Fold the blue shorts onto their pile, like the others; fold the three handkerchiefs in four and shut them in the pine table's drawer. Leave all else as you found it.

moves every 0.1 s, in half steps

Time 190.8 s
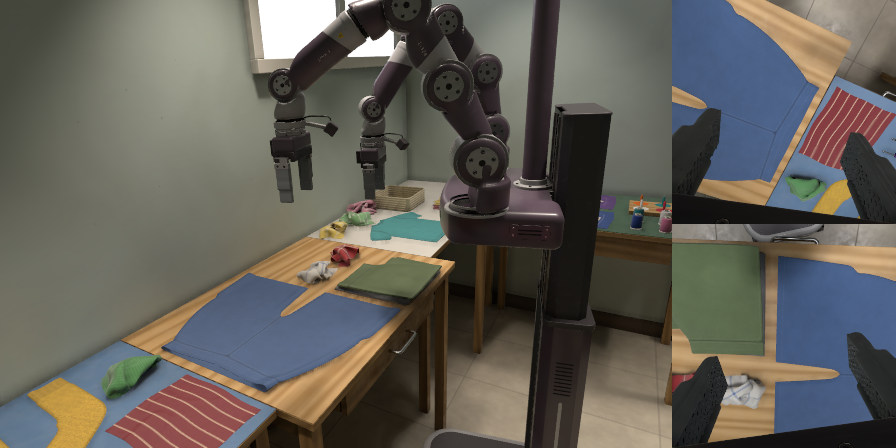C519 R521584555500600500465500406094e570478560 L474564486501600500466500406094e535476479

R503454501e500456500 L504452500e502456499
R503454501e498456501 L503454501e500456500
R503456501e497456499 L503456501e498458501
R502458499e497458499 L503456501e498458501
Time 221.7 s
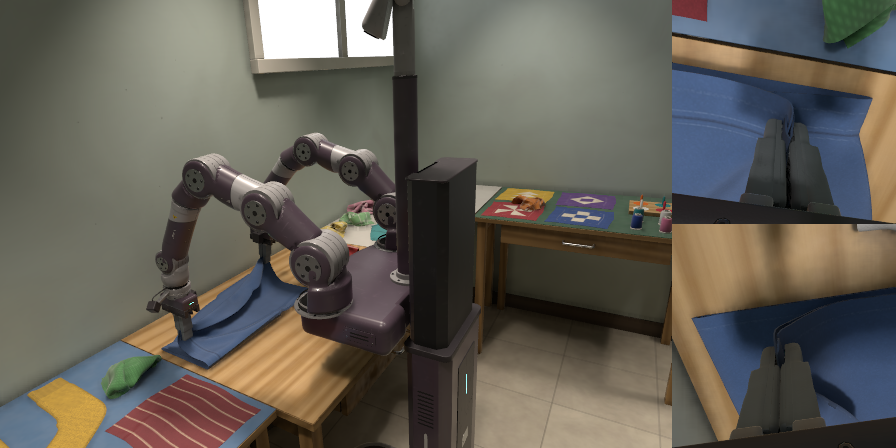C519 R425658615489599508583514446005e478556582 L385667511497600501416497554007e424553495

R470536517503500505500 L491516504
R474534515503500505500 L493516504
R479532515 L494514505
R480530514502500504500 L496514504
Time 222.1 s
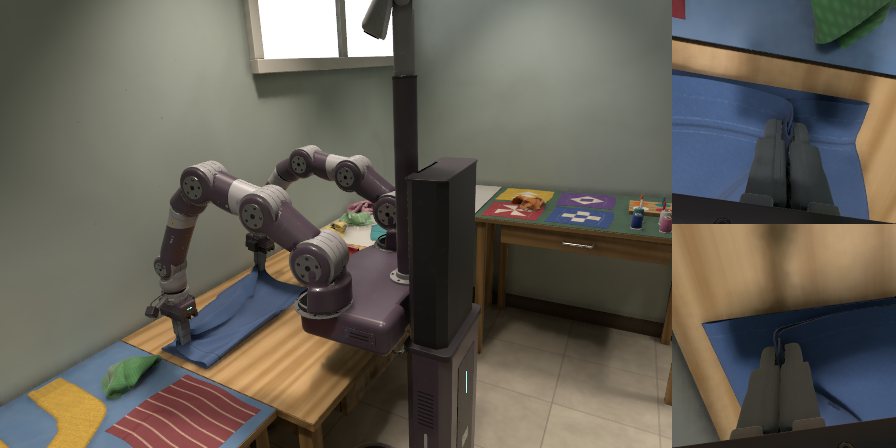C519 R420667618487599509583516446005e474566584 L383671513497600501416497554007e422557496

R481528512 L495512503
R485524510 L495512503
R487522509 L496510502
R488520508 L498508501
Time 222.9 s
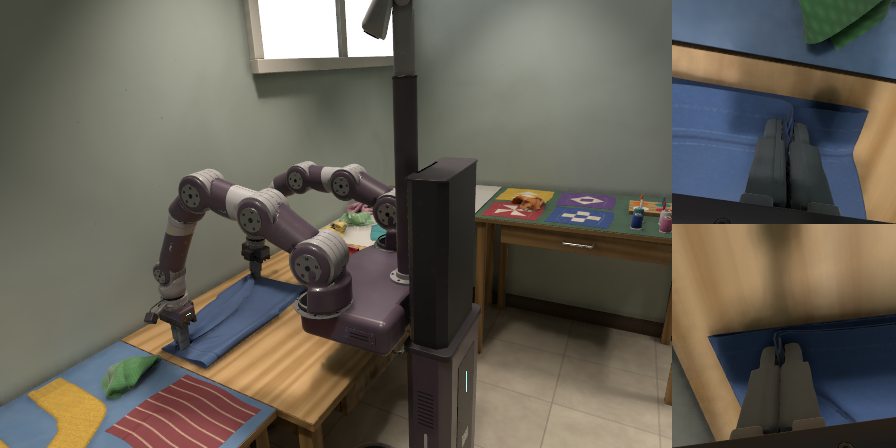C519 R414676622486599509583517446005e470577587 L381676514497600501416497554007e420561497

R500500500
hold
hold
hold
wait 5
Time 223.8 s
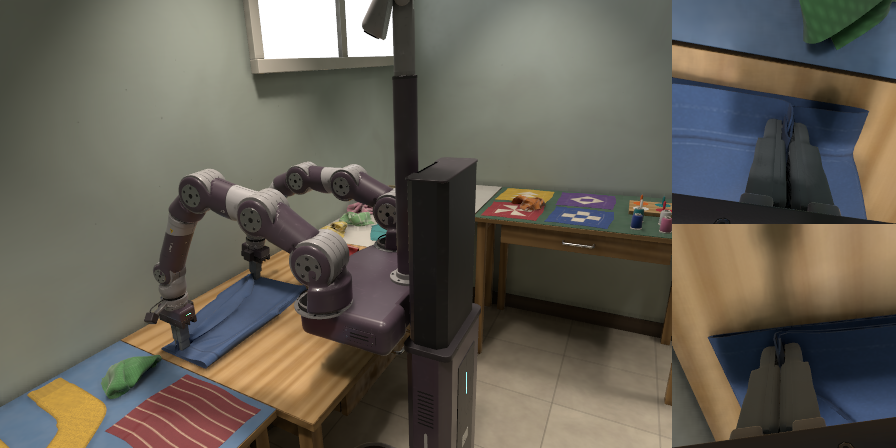C519 R414676622485599509583517446005e470578587 L381676514497600501416497554007e420561497

R499498503500500500510 L498500501502500499505
R497498504500500500516 L496500504502500499518
R493498504 L492498506
R491494504500500500514 L490496507500500500517
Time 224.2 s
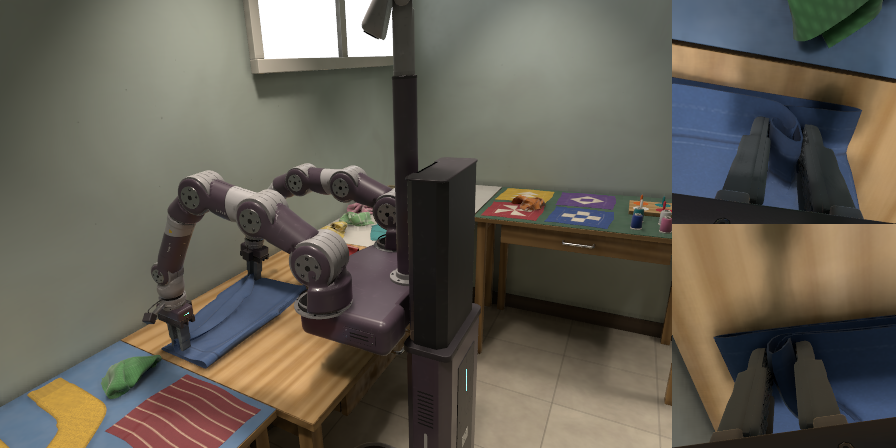C519 R413676622486599509583517446021e470579587 L380676515498600502416497554025e420562497

R490492507 L487496509
R490496507501500502505 L487494509500500500506
R488494508 L485494510
R490494507 L486494512
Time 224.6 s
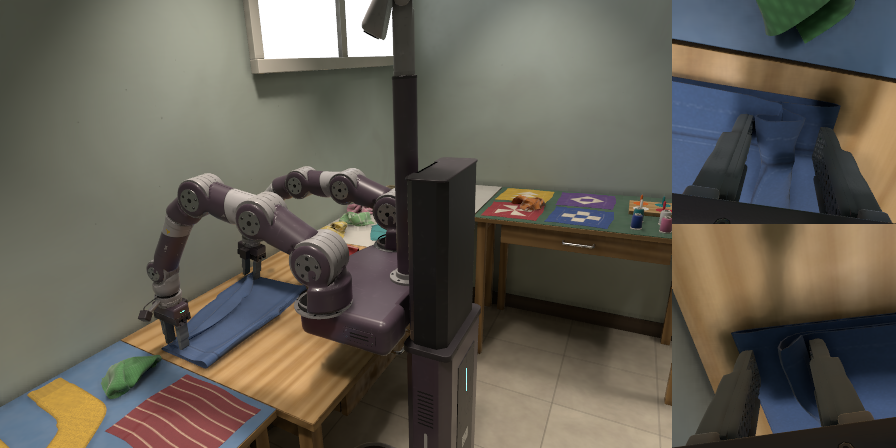C519 R410675624485598509582518446040e469581587 L377675517498600502416497554048e419564498

R490494507 L484494513
R488492508 L484492513
R490492507 L483490511
R491490504 L485488510
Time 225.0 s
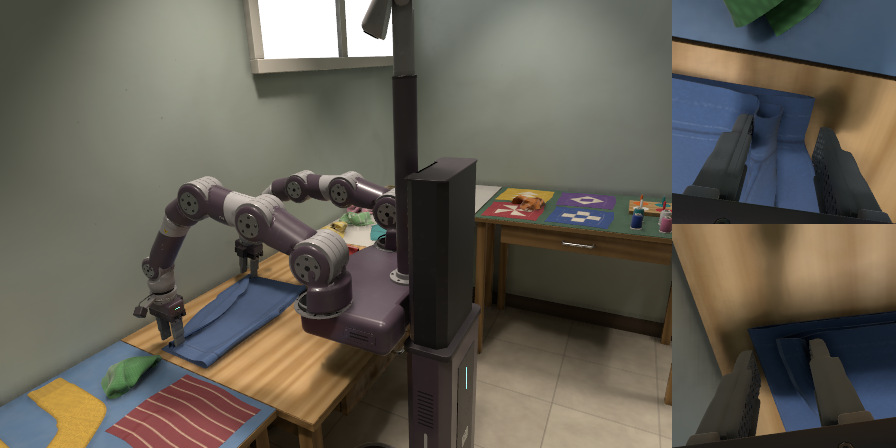C519 R407674626485598509582517446040e469584588 L372674520498600502416497554048e418566499

R495486503 L488486508
R498482501 L494480505
R502470499 L496468504
R504460498 L497458504
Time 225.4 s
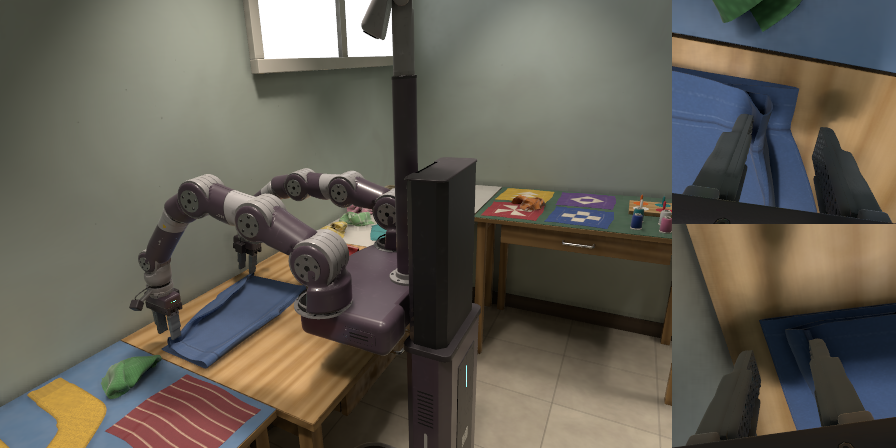C519 R406669627485598510582518446040e469583588 L370668521498600502416497554048e419565499

R505456497 L498450501
R505454497500500500507 L500446500500500500506
R511452495503500501500 L504446498
R516454492504500504513 L509450496500500500504
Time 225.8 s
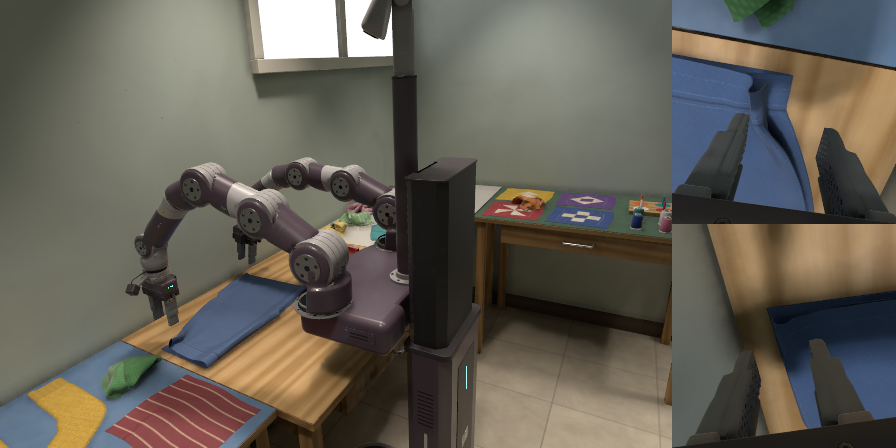C519 R407660626484598510582519446040e470574587 L370659521497600502416497554054e422558497

R519456488504500507500 L512454492
R521460487503500505500 L513458491
R517470489502500504500 L512466492
R512478492 L511476495
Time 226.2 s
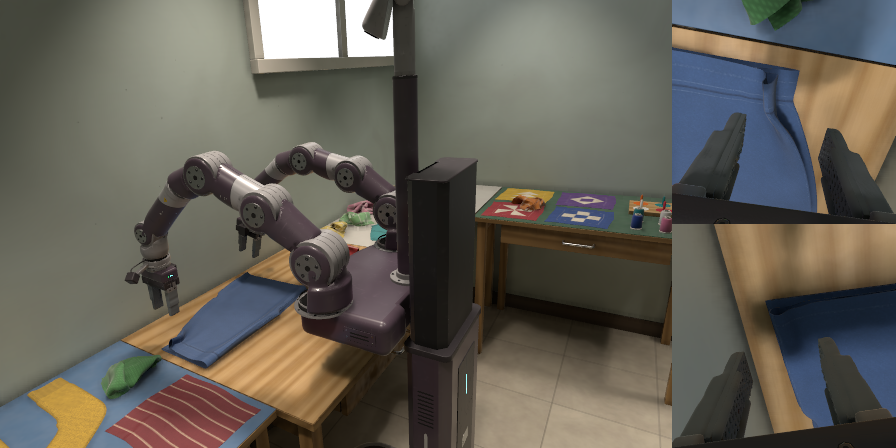C519 R411652624480597513581524447053e475562584 L372649519497600502416496554058e425551495

R509488496500500500500 L505488497
R504496498500500500503 L504496498500502500503
hold
L502498499
hold
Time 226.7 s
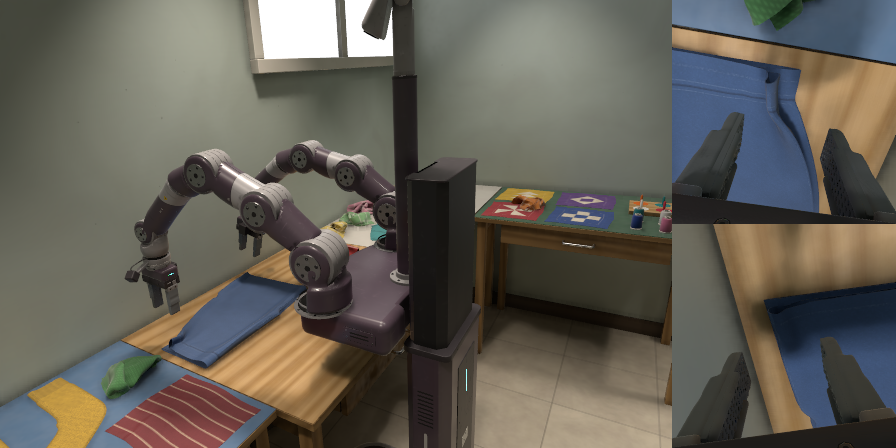C519 R411651623480597513581524447056e475561584 L373649519497600502416496555061e426550495

hold
L511508495500498500493
L521520489500498500480
L529532486
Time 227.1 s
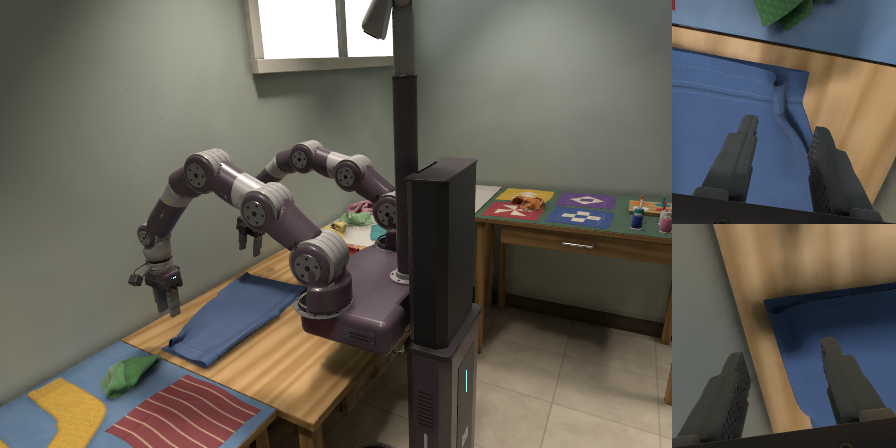C519 R411651623480597513581524447056e475561584 L375652518497600502416497554041e426549495

L536540482500500500487
L533542481
L530542483500500500487
L521542489
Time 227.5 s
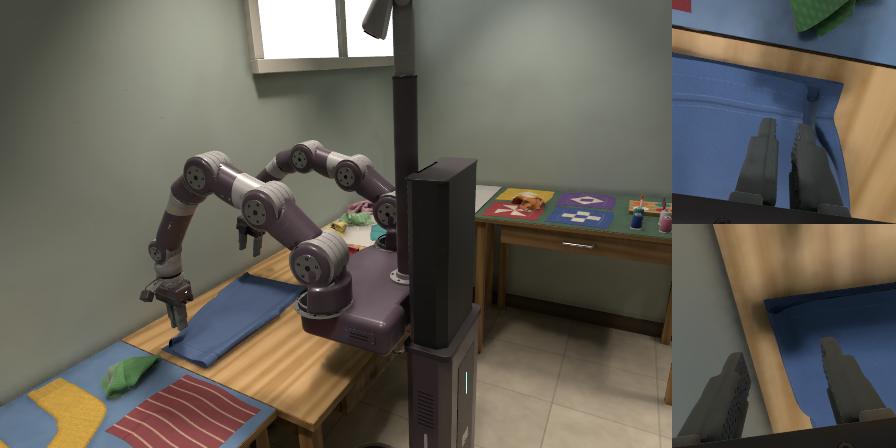C519 R411651623480597513581524447056e475561584 L381660514497600502416497554015e426551495

L514540493
L509542496
L504544498
L502542499
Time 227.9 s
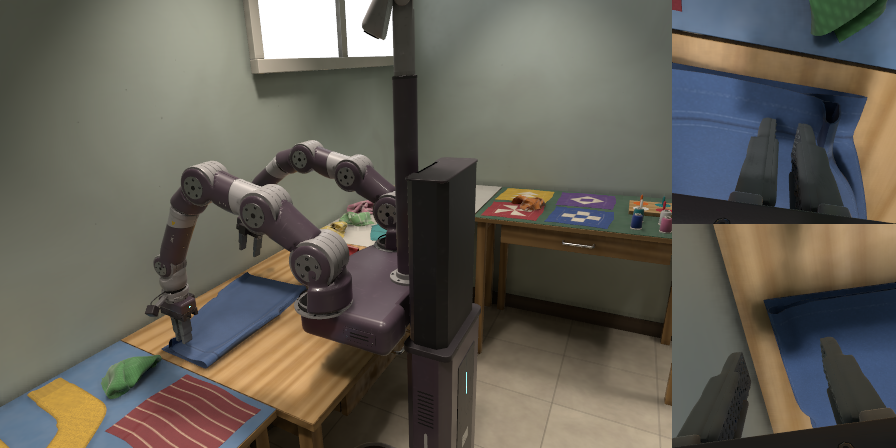C519 R411651623480597513581524447056e475561584 L383671514498600502416497554015e423556496

L502536499
L502522499
L498510501
L492502506498500501497
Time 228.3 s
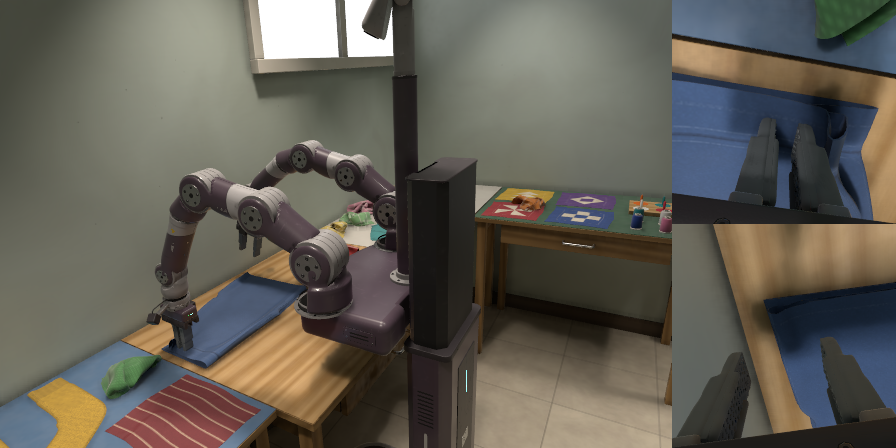C519 R411651623480597513581524447056e475561584 L383676514498600502416497554015e421561497

L486500512498500501509
L480500514
L475500517
L473498518
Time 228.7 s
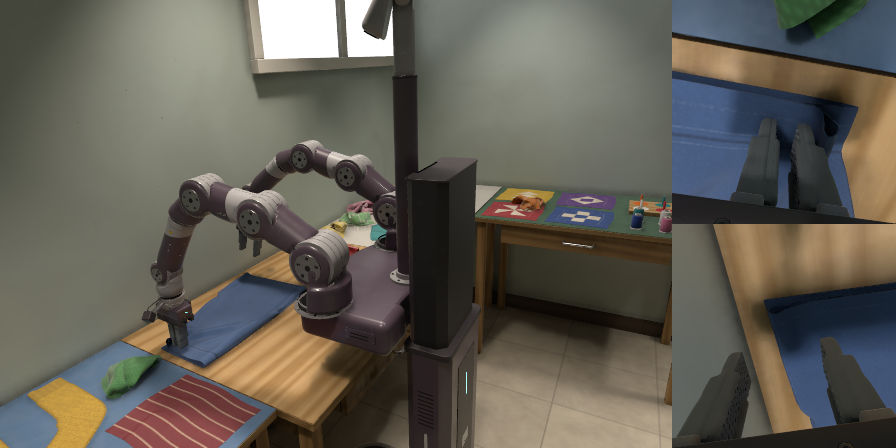C519 R411651623480597513581524447056e475561584 L378676517498600501416497554014e419564498

L473498518
L475500517
L477498516
L477498516
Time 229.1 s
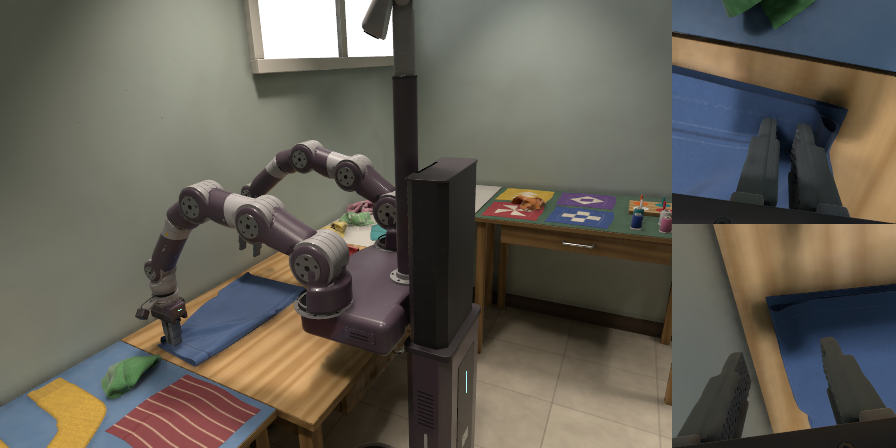C519 R411651623480597513581524447056e475561584 L372676521498600501416498554014e418568500

L475498517503500501500
L476498514
L479498513501500502505
L488498508
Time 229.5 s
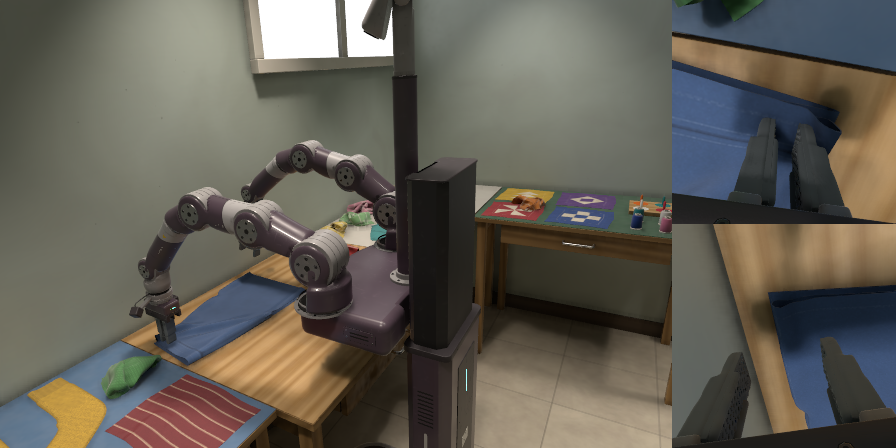C519 R411651623480597513581524447056e475561584 L367676524498600502416497554016e416573501

L496494504501500502514
L500484500
L502474499500500500510
L504464500
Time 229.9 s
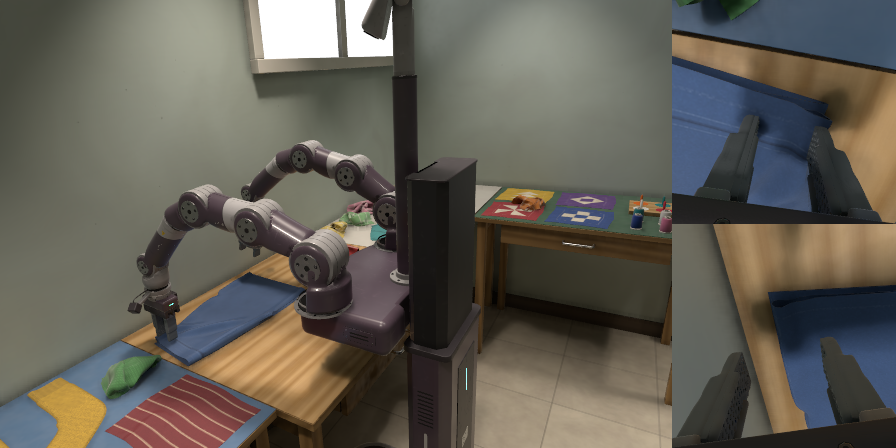C519 R411651623480597513581524447056e475561584 L366673524497600502416497554040e417571501

L504454500500500500509
L506446499
L508440498500500500508
L508440498
